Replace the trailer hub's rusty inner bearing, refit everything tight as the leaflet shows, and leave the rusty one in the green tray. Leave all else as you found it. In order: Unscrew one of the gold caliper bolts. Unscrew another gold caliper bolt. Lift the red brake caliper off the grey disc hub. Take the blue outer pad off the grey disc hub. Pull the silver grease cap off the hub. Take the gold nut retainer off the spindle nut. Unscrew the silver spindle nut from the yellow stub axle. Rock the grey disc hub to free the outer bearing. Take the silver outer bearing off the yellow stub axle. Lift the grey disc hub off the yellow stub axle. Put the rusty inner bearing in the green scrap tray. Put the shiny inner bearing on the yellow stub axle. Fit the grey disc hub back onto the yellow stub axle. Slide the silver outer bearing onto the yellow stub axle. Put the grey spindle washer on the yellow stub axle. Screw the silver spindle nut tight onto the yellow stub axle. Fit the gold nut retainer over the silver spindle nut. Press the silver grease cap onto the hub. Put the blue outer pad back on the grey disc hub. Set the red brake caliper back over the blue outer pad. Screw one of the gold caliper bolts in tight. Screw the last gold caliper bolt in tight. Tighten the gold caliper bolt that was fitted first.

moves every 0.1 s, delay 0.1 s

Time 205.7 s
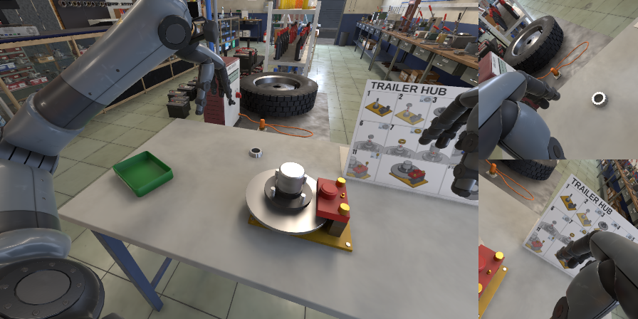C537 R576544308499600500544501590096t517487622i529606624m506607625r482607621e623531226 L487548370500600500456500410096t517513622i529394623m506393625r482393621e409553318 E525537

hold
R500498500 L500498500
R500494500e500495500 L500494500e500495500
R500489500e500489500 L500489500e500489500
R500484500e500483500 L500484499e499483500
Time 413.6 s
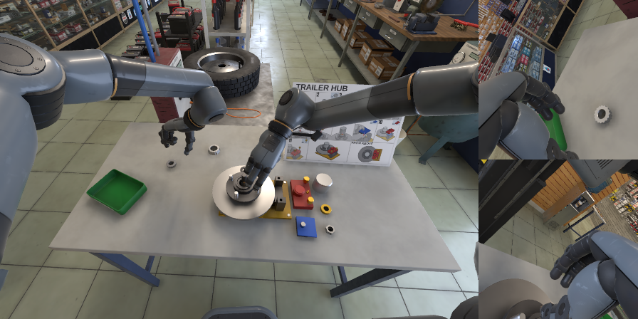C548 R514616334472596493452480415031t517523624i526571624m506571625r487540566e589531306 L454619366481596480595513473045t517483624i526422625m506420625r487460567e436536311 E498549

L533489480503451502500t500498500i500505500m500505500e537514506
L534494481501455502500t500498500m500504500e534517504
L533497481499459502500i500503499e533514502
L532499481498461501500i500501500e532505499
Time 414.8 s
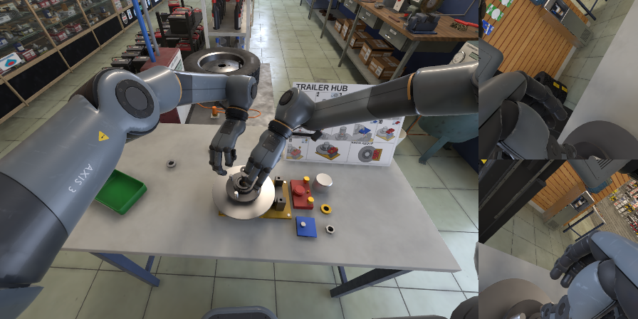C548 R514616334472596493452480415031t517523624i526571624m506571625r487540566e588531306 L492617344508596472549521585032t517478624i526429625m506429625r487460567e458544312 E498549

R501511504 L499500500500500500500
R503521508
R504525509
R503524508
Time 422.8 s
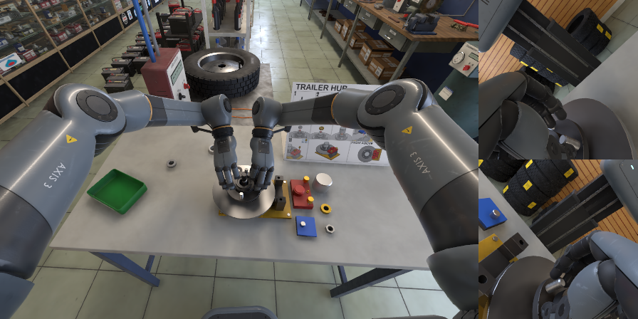C548 R517632345480596480506480402031t517523623i526571625m506571624r487540566e565551317 L494631342522596481496520598031t517477624i526429625m506429625r487460567e442551314 E498549

R501504499499507499500t501486502 L500501504500506500500
R501503497499509500500 L501502506499509501500
R501503496499510500500 L502502506499510501500
R501502496499511500500 L502501505500510500500
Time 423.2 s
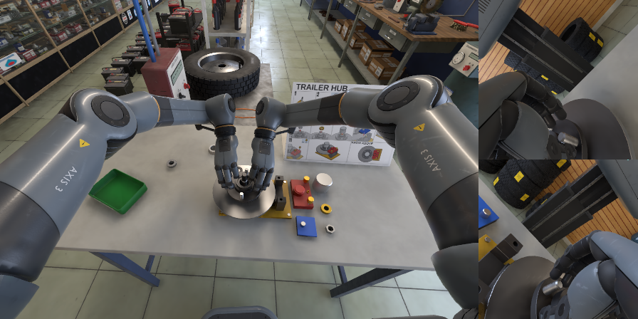C548 R517631343478596482494481402036t516518624i526571625m506571624r487540566e570549316 L494631343519596478507521598031t517477624i526429625m506429625r487460567e448554313 E498549

R501501496499511500500t502493500 L501501506501510500500
R501501497499508500500t502496500 L500501504500508500500
R501501498499504500500t501501500
Rt501504500 L500500500
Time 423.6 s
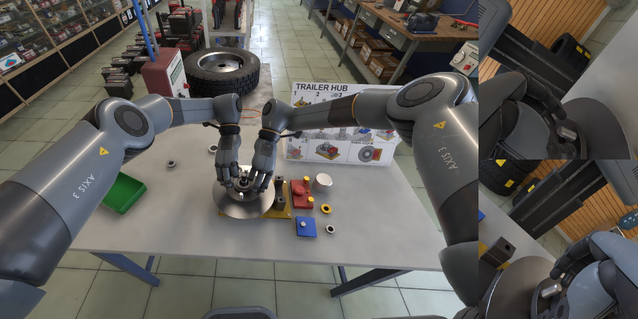C548 R517631342476596485483480403042t517512625i526571625m506571624r487540566e574548314 L494632344517596476518521596031t517477624i526429625m506429625r487460567e452556312 E498549

Rt501506500 L500500500
Rt500508499
Rt500508499
Rt499507499
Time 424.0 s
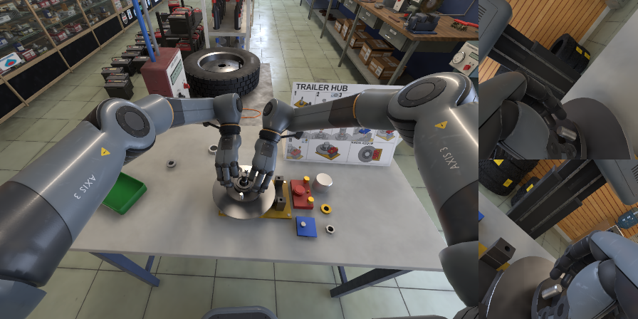C548 R517632342476596485483480404035t518519624i526571625m506571624r487540566e575548314 L494632344517596476518521596031t517477624i526429625m506429625r487460567e453557313 E498549

Rt499505499
Rt499504500
R500500500t500501500
Rt500499500 L500500499
hold
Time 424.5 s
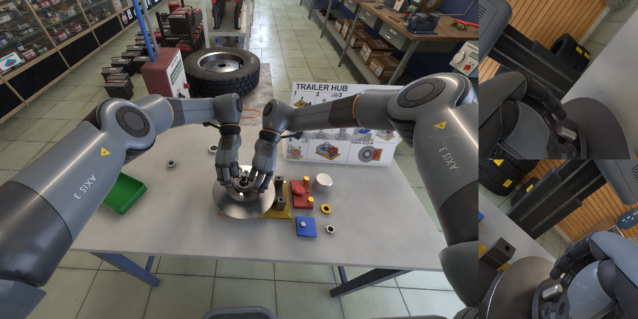C548 R517632342476596484483480404030t517524623i526571625m506571624r487540566e575548314 L494632344517596476518521596031t517477624i526429625m506429625r487460567e452556312 E498549

L500500500
R500500499
R501502499 L500503500500501500500
R501503500 L500505500
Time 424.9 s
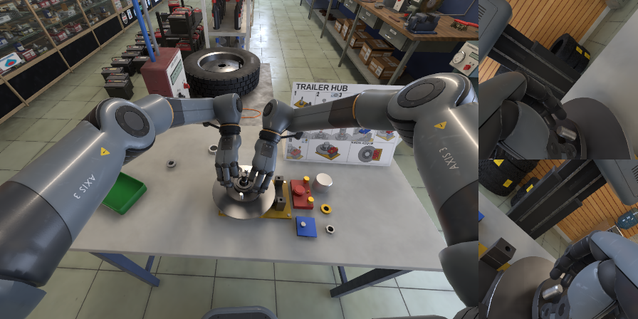C548 R517632341476596484483480404031t517523623i526571625m506571624r487540566e575548314 L494632344517596476518521596031t517477624i526429625m506429625r487460567e453557312 E498549

R501504500 L500506500
R501505499 L500506500
Rt501499501
Rt501501501i500498500m500498500 Lt500498500i500504500m500503500
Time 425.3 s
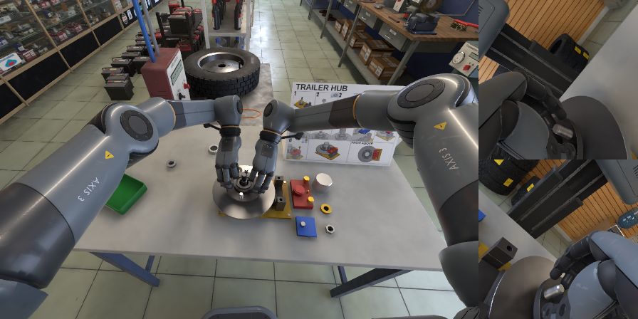C548 R517632342476596485482481403030t516524623i526571625m506571624r487540566e575548315 L494634345517596477518520596030t516476624i526429625m506429625r487460567e453558313 E498549

Rt501503500i500495500m500496500 Lt500496500i499506500m500505500
Rt501504500m500496500 Lt500496500i499506500m500505500
Rt501504500i500495500m500496500 Lt501496500i499507500m500505500
Ri500495500m500496500 Lt501496500i499507500m500505500
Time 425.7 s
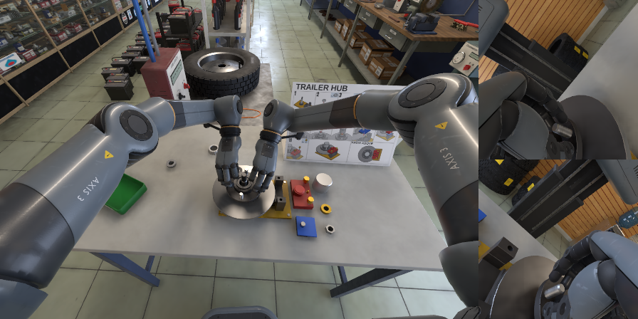C548 R517632342476596485482481403023t515527623i525565625m506567624r487540566e575548314 L494634345517596477518520596021t516473623i525436625m506435625r487460567e453558312 E498549

Rt502503500i500495500m500496500 Lt501496500i499507499m500501499
Rt502504500i500495500m500496500 Lt501496500i499507499m500500499
Ri500495500m500496500 Lt501496500i500502499
Rt501504500i500495500m500495500 Lt501496500
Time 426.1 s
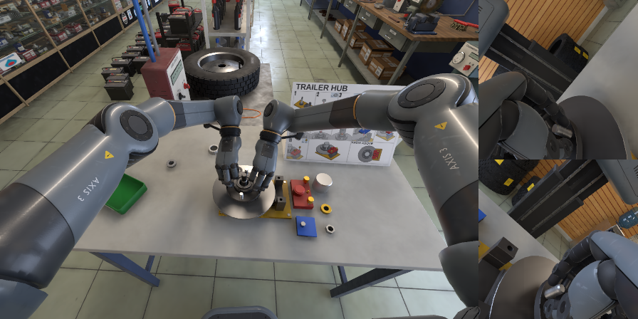C548 R517632342476596485483481403014t516530623i525559625m506562624r487540566e575548314 L494634344517596477519520596014t516469623i525441625m506436624r487460567e453558313 E498549

Rt501504500i499495500m500501500 Lt501496500
Ri500500499m500501500 Lt501496500i500501500
Rt501503501 Lt501496500
Rt501503501i500501500 Lt501496500
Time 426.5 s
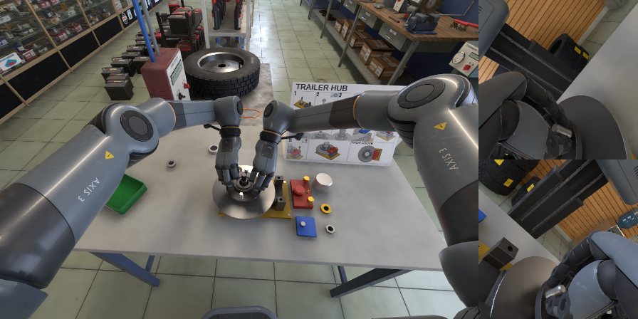C548 R517632342476596485483480404010t516534623i525558624m506562625r487540566e575548314 L494634344517596476519520596010t516464623i525440625m506435624r487460567e453558312 E498549

Rt501504500i500501500 Lt501500500i500502499
Rt501506500 Lt502485494i499510496m500508497r500500499
Rt502509497i500496498m500496498 Lt505469485i499518493m500515494r500500497
R499503499t504524490i499487495m500488494r500500498 Lt507460476i498523489m500520490
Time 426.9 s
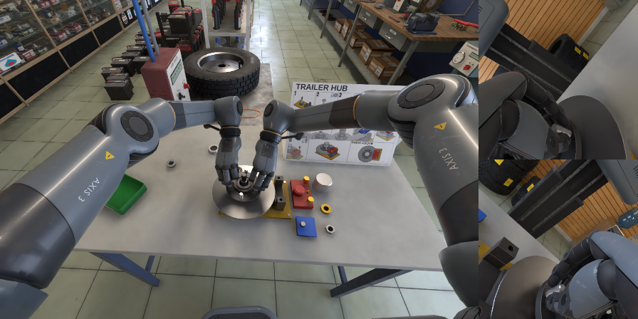C548 R517632342476596485482480404007t516537624i525559624m506562625r487540566e575548314 L494634344517596476519520596004t515461622i524443624m506438623r487460565e453559312 E498549

Rt507537479i498479491m500480490r500500497 L502501499m500517491r500500497
Rt508539476i498478490m500479489r500500497 Li498523489m500512494r500500497
Rm500484492r500500497 Lr500500497
Rr500500497 Lt511464478r500500497
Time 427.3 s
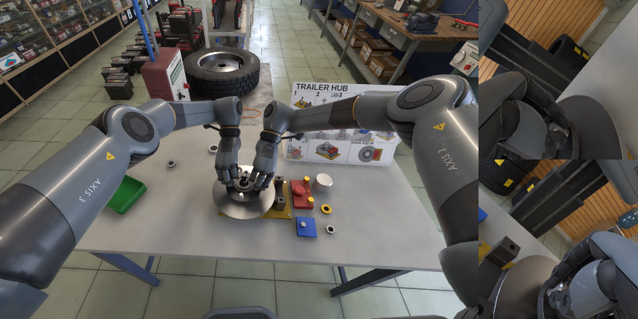C548 R518633342476596485482480404000t514541622i524557624m506556622r487540563e575549314 L494634344517596476519521596000t513459621i524443624m506443621r487460561e454559312 E498549

Ri498478490m500486493r500500497
Ri498477489r500500497 Lr500499497
hold
R499500498t510537478r500501498 L501499498
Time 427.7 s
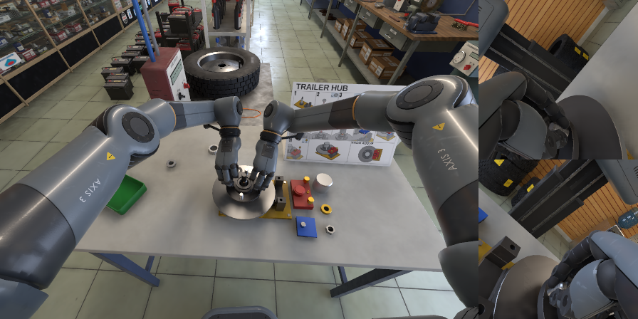C548 R518633342476596484482480404000t514541622i524557624m506556622r487541559e575549314 L494634344517596476519521596000t514459621i524443624m506443622r487459558e454559312 E498549

R499498499 L501498499r500499499
R499496499 L501495499
R499493499r500501498 L500492499
R499490499 L500489500
R499487499e501490499 L500487499t511463478i498524488m500512494r500499499
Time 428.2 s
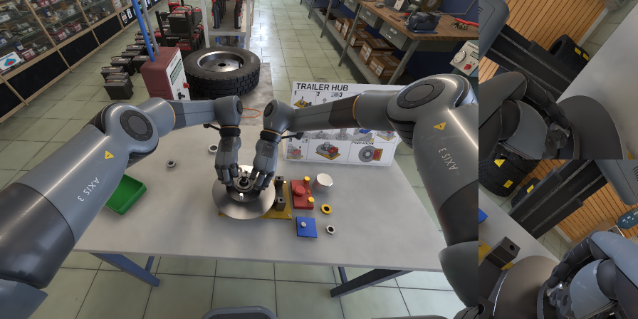C548 R518632341477596484483480404000t514542622i524558624m506556623r487542557e575548313 L494633344517596476519521596000t514458621i525442625m506443622r487458557e453558311 E498549

R499486498 L500485498t509463477i498525488m500515492
R500486497t509536478i498478489m500485490r500501500 L500485497
R500488497 L500488497
R501486498 L500486498
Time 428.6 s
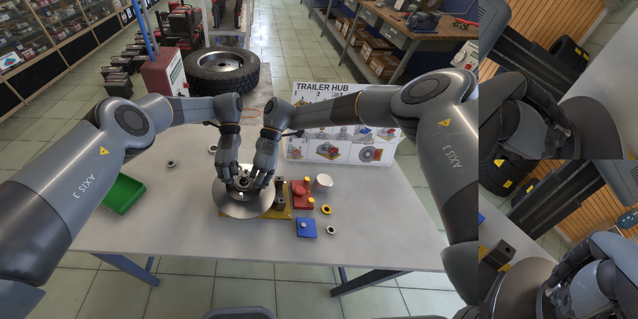C548 R518630341477596484483480404000t513543621i525558625m506556623r486543556e575546313 L494631344517596476519521596000t513457621i525441625m506443623r486457556e452556311 E498549

hold
R500491498
hold
R500492497 L499491497
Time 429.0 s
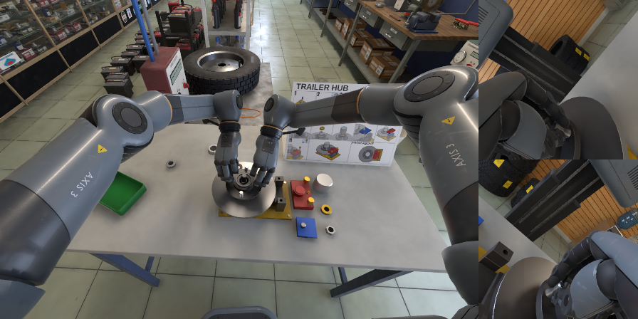C548 R518629341477596484483480404000t512543621i525559625m506556623r486543556e575545312 L494630344517596476518521596000t513457621i525441625m506443623r486457556e452555311 E498549

R500489497 L500488497
R500484497 L500484497
R500481497 L500481497
R500477497 L500477497
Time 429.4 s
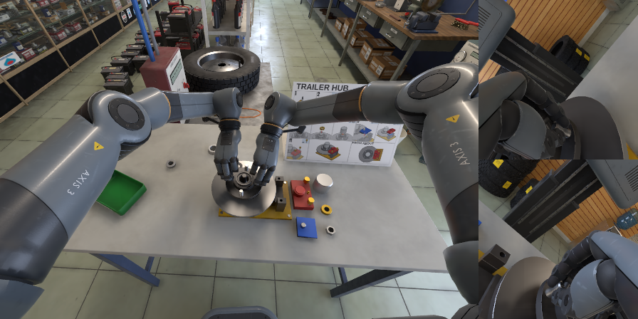C548 R518625341477596484482480404000t512543621i525559625m506556623r486543556e576543312 L494626344517596476518521596000t513457621i525441625m506443623r486457556e451552311 E498549

R500475497 L500475497
R500472497 L500472497
R500471497 L500471496
R500470497 L500470497
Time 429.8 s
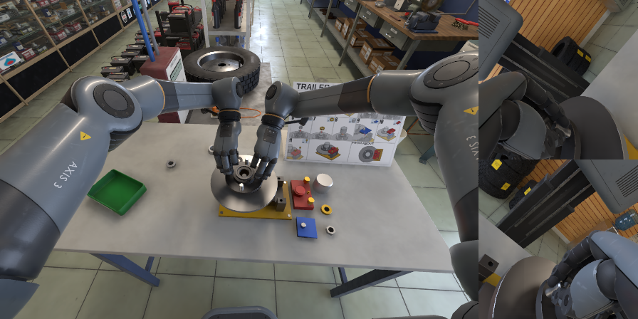C548 R518616341477596484482480404000t512544621i525559625m506556623r486543556e578538311 L494618344516596476518521596000t513457621i525441625m506443623r486457556e449546311 E498549

R500471497 L500470497
R500472497e500486498 L500471497
R499474497 L499474496
R499476497500500501500 L499477496
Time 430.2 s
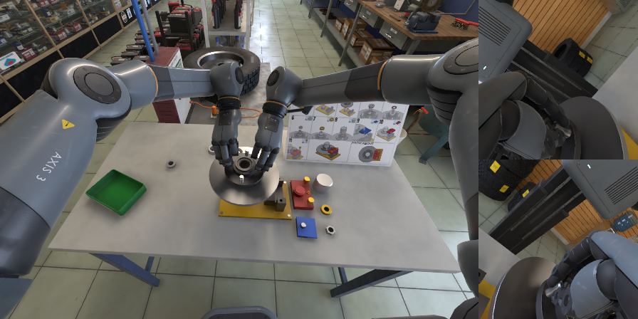C548 R518607341477596484482480404000t512544621i525559625m506556623r486543556e579533310 L494608344516596476518521596000t513456621i525441625m506443623r486457556e448541311 E498549

R498480496 L498480496
R495484496 L495483496
R492488495 L492487495e494490499
R487491494 L487490494e491490499
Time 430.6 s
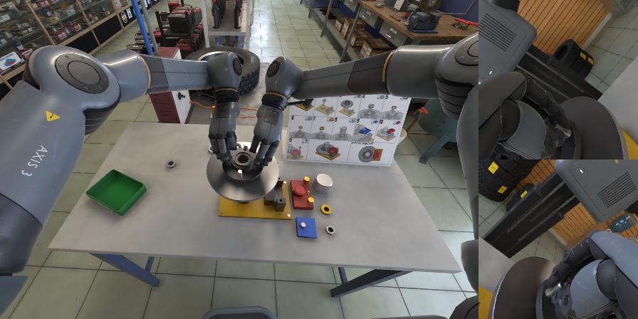C548 R516603341476596484483480404000t512544621i525559625m506556623r486543556e578531309 L492604344516596476519521596000t513456621i525441625m506444623r486457556e445537311 E498549

R482492493 L482492493e486490498
R478492492 L478493492e482490497
R475492491 L475493491e480490496
R472493491 L472492490e477489494
